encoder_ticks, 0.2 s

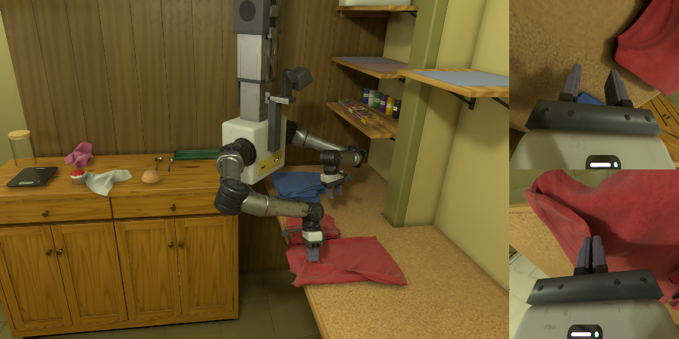R joints 94 58 -113 116 62 -78 23, 494 -336 42, 25 -27 -93, -62 69 -37, 3. L joints 71 25 -73 126 69 -108 66, 404 52 124, 21 1 -98, -44 -89 -10, 40. Torso joints 409. Base. Camera 955 -1431 891, -51 77 -39, 83 56 2
3119,2704,757,3366,2751,1158,2304,3,2861,2333,1216,3482,2828,816,2802,40,409,0,0,2048

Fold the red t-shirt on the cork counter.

3116,2699,755,3372,2741,1150,2322,1,2861,2333,1217,3482,2828,816,2802,40,409,0,0,2048
